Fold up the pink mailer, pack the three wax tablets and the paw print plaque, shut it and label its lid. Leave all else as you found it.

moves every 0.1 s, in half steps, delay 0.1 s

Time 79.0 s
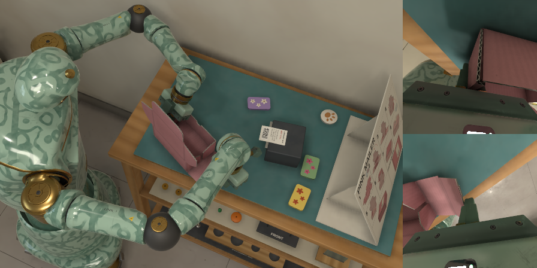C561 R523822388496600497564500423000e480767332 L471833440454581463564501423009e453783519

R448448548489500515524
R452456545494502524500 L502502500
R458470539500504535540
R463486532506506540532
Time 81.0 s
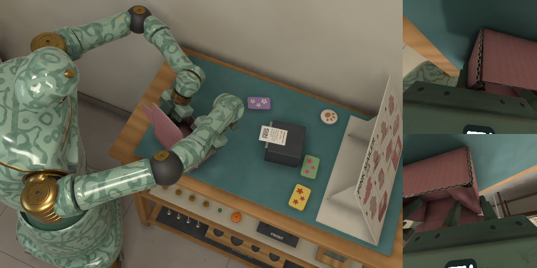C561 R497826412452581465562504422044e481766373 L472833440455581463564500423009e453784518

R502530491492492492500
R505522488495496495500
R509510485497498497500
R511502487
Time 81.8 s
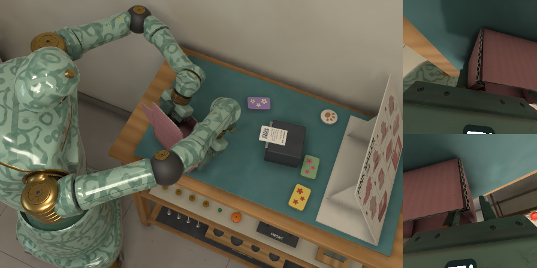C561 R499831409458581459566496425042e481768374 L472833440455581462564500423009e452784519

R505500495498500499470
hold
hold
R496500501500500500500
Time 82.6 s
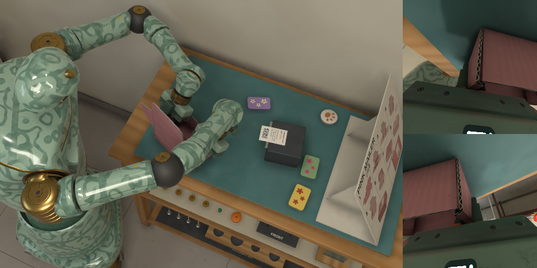C561 R499831408456581462565500424009e481769373 L472833440455581462564500423009e452784519

R499500502500500502509
hold
R499502502
R499506502
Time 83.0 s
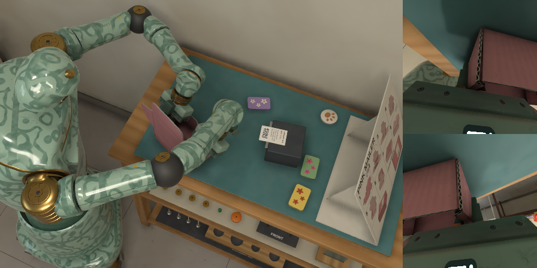C561 R499831408455581462565500424009e481769373 L472833440455581463564500423009e452784519

R496510501
R496514501500500500500 L500502500498500500510
R496518501 L500504500498500500505
R498518500 L498504499
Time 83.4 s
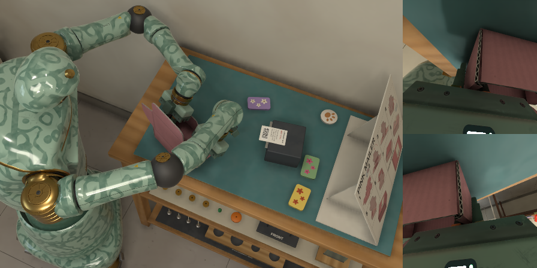C561 R499833408455581462565500424010e481770374 L472834440455581463564501423017e453784518

R498520500 L498508499
R498522499499500502510 L498512500500500500500
R496522499497500505504 L498516500
R495522497 L498518500
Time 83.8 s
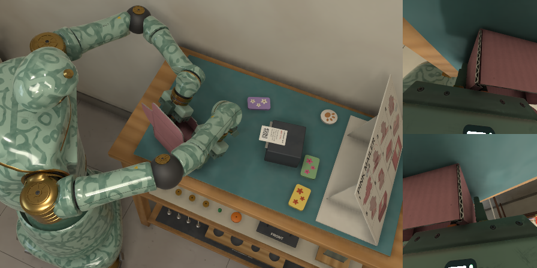C561 R500834409457583464564500424020e481770373 L472834440456582463564500423014e452784518

R495522497 L498518499
R495522497 L496518499
R495522495494500508500
R495522495
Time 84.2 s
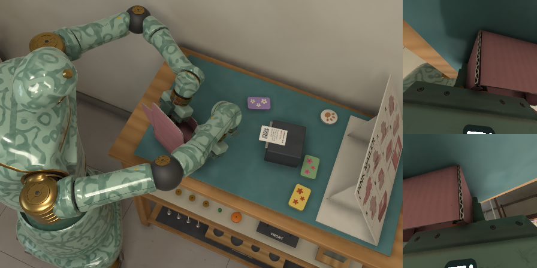C561 R500834409458584465564500423014e481771372 L472835440457583463564499424014e452784518

hold
hold
R494502493 L496502499
R495486495490498511516e495498514 L496490499495500505516
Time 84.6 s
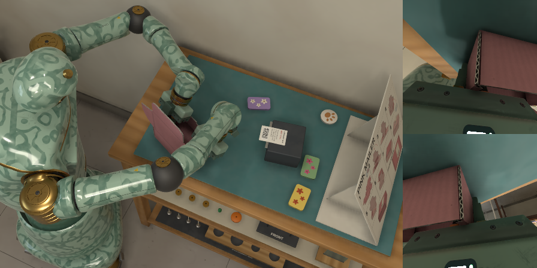C561 R500834409458584466564500423014e481771371 L472835440457583464564500423014e453784518

R497478497e494492518 L498484500
R499472502495500503500 L501476504499500502500
R509452512506500492500 L511452512508500492500
R523434519516500482500 L522432521517500479500
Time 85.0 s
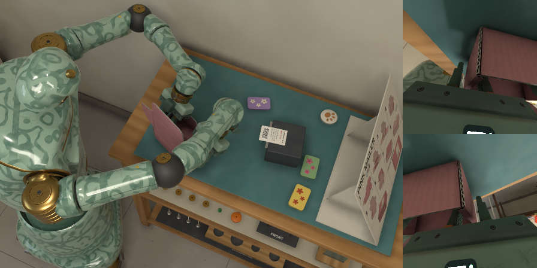C561 R500830410457582463565500424030e481769373 L472831441456582463564500424030e452783519

R533420518527500468500 L526418529529500466500
R537420517535500458500 L521418536537500458500
R543426506540500455500 L510424541538500455500
R540438496537500458500 L500438541535500460500
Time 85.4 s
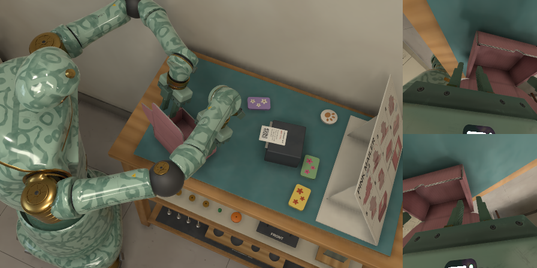C561 R508814413479596481565500424030e482760363 L478814447480596482564499424030e452767520

R528460495524500473500 L497464528524500473500
L499488511
hold
hold
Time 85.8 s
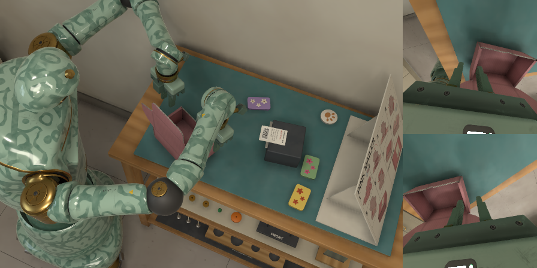C561 R512807412495600496565500424030e481757351 L477808452495600495564500423030e449756520

hold
hold
R498500499
L498500499
R498500499 L498498499
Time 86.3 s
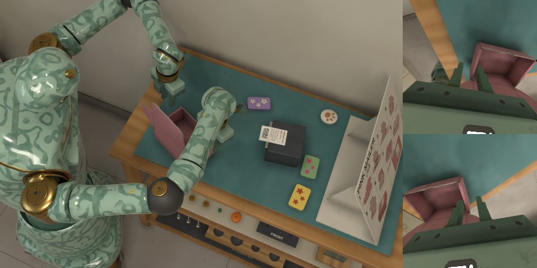C561 R512807412494600495565500424030e481757351 L478808452495600496564500423030e449756520

hold
hold
hold
B500498503
B501491514
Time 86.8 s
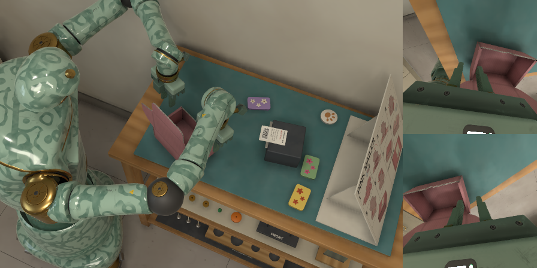C561 R512807412494600495565500424030e481757350 L477808452495600495564500423030e449756520

B502482529
B504473543
L500500498 B505465555
B507459566
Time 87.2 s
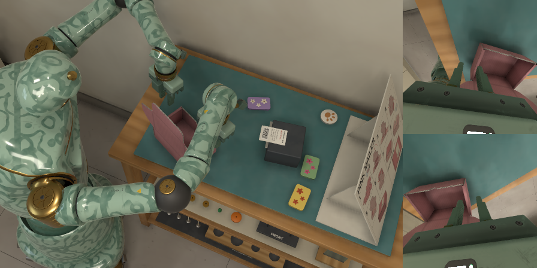C561 R513807417495600495570500429030e487757353 L476808453495600495570500428030e443756520

B508455572
B508453574
B508453575
B507456572
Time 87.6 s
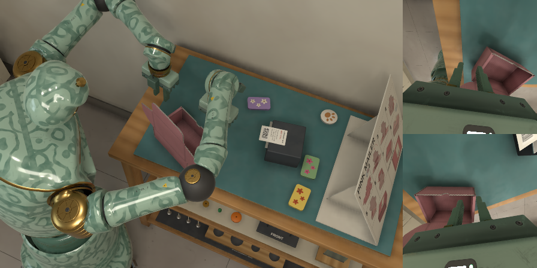C561 R516807428496600494583500444030e503757360 L471808457496600494583500444030e426756515

B506461562
B505467552
B504475540
B502485525
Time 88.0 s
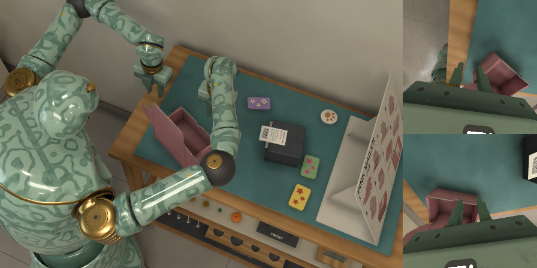C561 R515807439497600493592500460030e515757370 L466808459497600494592500460030e411756508

B501493512
B502493511
B504485523
B507476538
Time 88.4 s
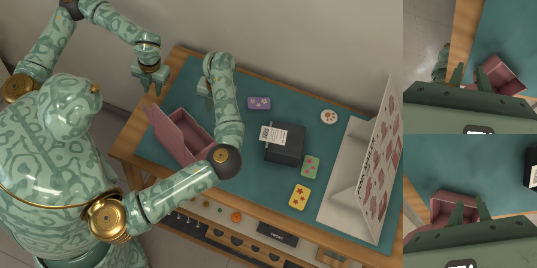C561 R514807443497600493594500466030e518757374 L465808460498600493594500465030e407756506

B511467552
B513462563
B515457571
B516455574
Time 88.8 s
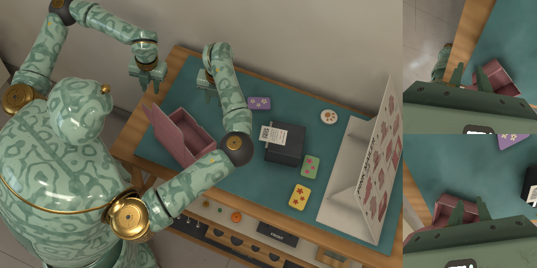C561 R514807452498600493598500479030e528757385 L463808463499600493598500479030e398756500

B516454575
B515456572
B513460564
B511466554
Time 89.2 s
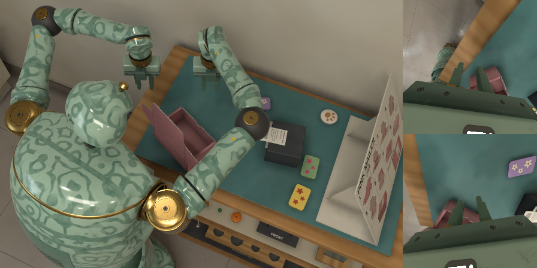C561 R511807467500600493600500500030e538757403 L458808466500600493600500500030e388756488

B509474541
B505484527
hold
hold
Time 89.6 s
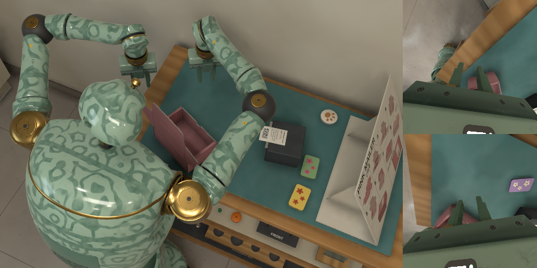C561 R508807475501600493599500513030e543757415 L456808467501600493599500512030e383756481

hold
hold
hold
hold
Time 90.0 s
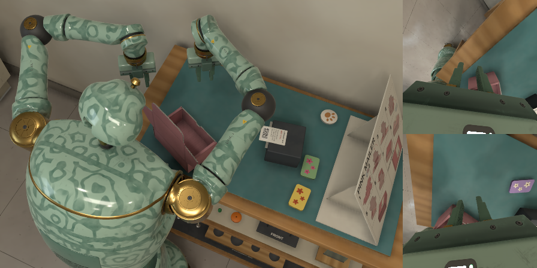C561 R507807475501600493599500513030e543757416 L455808467501600493599500513030e382756480

R505500497500506500540
R538510495501538506540
R572520490501574512531
R592526487498592517500
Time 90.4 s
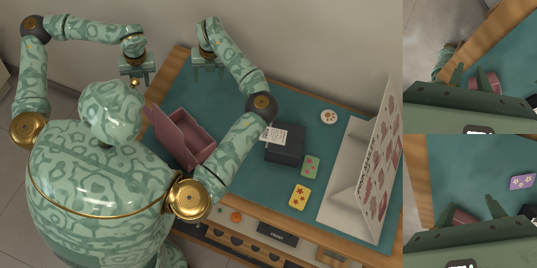C561 R512809474497600493600503495072e545759414 L455808467501600493599500513030e382756481

R594526487496596516500
R592524487492596516500
R594524487488596517500
R592526487484592518500
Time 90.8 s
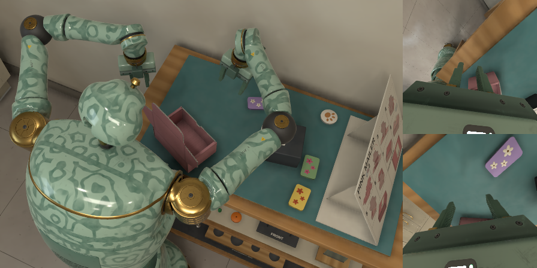C561 R532814472481598497573512433072e557767404 L455808467501600493599500513030e382756481

R592526489480592517500
R594524489476592518500
R588522488476586518500
R553516491484554512500
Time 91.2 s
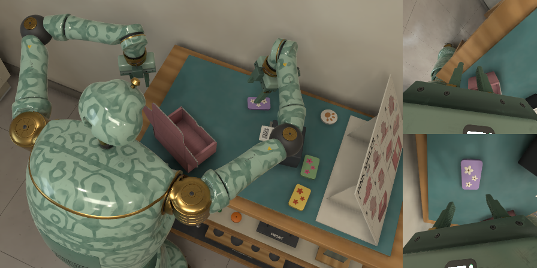C561 R551819470466594499514504401072e562774398 L455808467501600493599500513030e382756481

R520506497
hold
hold
hold
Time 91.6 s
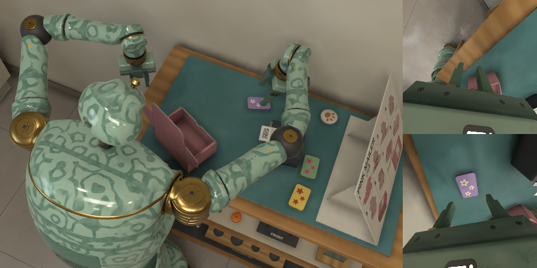C561 R556821469462593501498500400072e563775397 L455808467501600493599500513030e382756480

hold
hold
R498498500
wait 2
R500498500
hold
R498516499500502500500
R496548499
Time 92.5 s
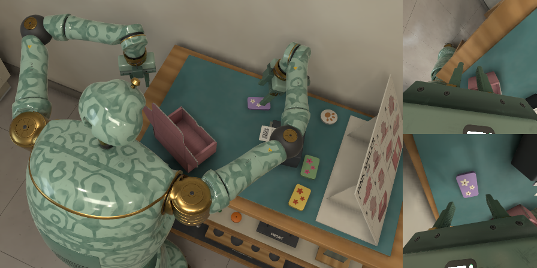C561 R556821469463593501498500400072e563775398 L455808467501600493599500513030e382756481

R496564499500502500500
R498554499
R500536498
R500522498
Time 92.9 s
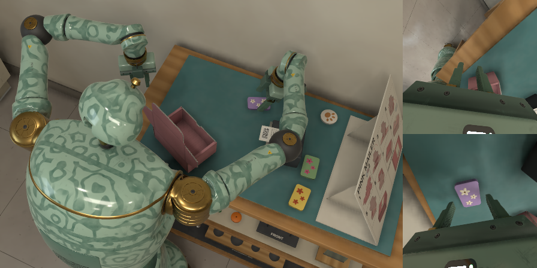C561 R555832469462593501497500400072e563781397 L455808467501600493599500513030e382756481

R500512498500500500471
hold
hold
hold
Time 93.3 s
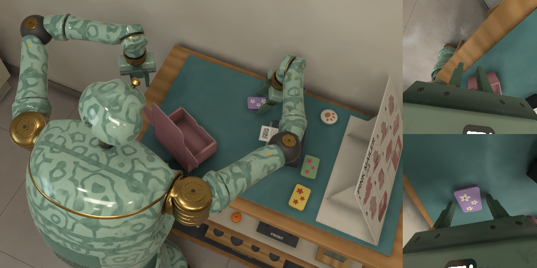C561 R555835469462593501497500400072e563783397 L455808467501600493599500513030e382756481

hold
hold
R500494500
R500484500500500500493
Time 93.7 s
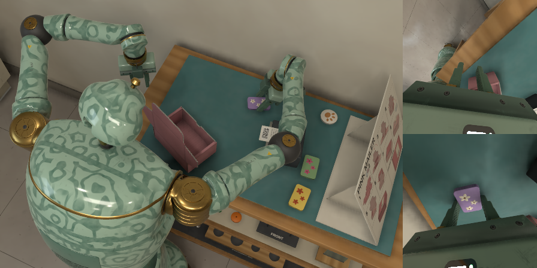C561 R555835469462593501497500400049e563783397 L455808467501600493599500513030e382756481

R498462500500500500504
R498434499
R478424485500494498500
R436438460500480498500
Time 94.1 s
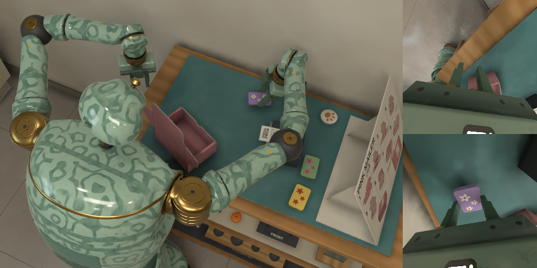C561 R555825469463593501497500400049e563779397 L455808467501600493599500513030e382756481

R407452441500470498500
R395456434500466498500
R394456432500466500500e512496481
R394458432498466500500
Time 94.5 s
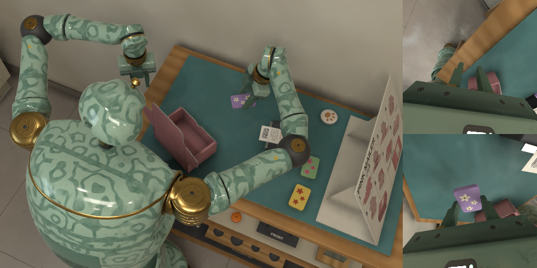C561 R536815458466594494517500402049e567775390 L455808467501600493599500513030e382756481

R395458434498466500500
R395456434499466502500
R395456434497466503500
R393456434497464503500
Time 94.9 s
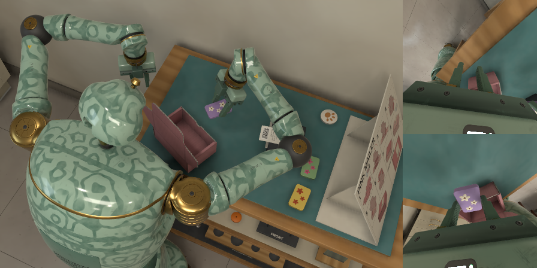C561 R515806444468594486540500408049e567773390 L455808467501600493599500513030e382756481

R395458436497464503500
R393456434497466505500
R417466447497474505500
R458484471
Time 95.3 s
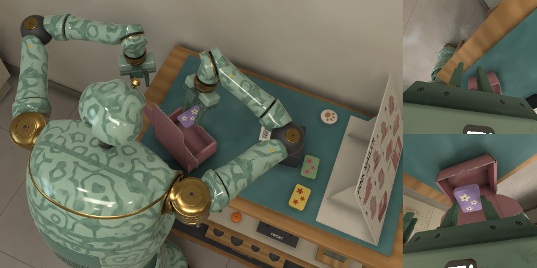C561 R494798431472593478561500421049e563770397 L455808467501600493599500513030e383756481

R487496491499496502500
hold
hold
R495538495
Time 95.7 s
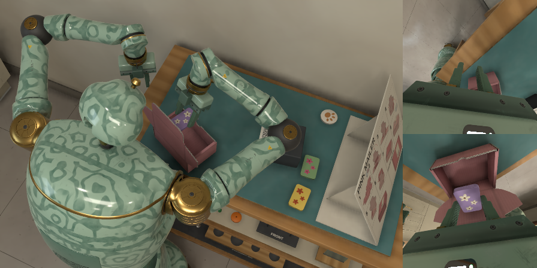C561 R491797429471593476564500423049e561770400 L455808467501600493599500513030e383756481

R489580490
R489600488
R491600490
R494600493
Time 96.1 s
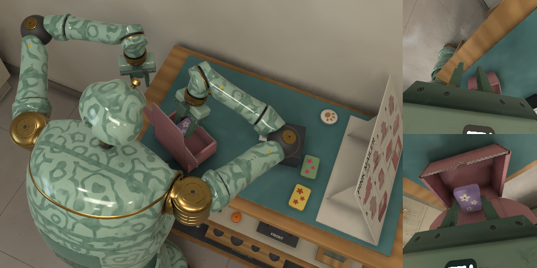C561 R489813428471593476564499423049e561778399 L455808467501600493599500513030e382756481

R497596497
R500574498
R500548498
R500528498
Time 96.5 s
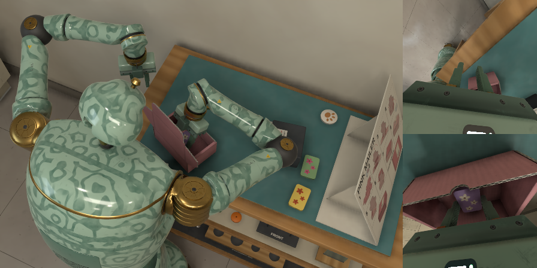C561 R489831427471593476564500423049e562789397 L455808467501600493599500513030e382756481

R500520498500500500513
hold
hold
hold
